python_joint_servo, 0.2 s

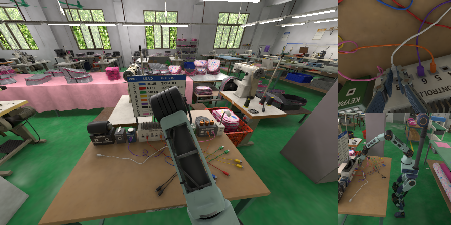R joints -24 47 -31 93 42 31 -29, 657 20 87, 32 0 -95, -1 100 0, 13. Torso joints 366. Base. Head -6 32. Camera 9 126 724, 84 -9 -53, -10 -99 0
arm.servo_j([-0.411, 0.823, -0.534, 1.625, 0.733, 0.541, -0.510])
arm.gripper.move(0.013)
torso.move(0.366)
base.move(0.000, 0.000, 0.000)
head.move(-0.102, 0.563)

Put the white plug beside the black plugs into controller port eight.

arm.servo_j([-0.391, 0.857, -0.529, 1.569, 0.731, 0.564, -0.502])
arm.gripper.move(0.000)
head.move(-0.101, 0.561)
